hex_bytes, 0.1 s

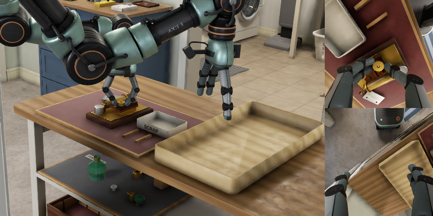R 139 436 1148, 0 100 0, -26 -1 97, 126, tips 0 -75 146, 12 74 147, -12 74 147. L -105 613 1583, 0 100 0, -97 0 -24, 23, tips 0 20 145, 12 -18 146, -12 -22 147. Base. Camera 693, 1 37 93, 100 -4 0

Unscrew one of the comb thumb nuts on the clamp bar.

8008008008008008000008008008008008008008008008007FC7FD8017FD7FBAAAD17800800800800800800800800800800800800
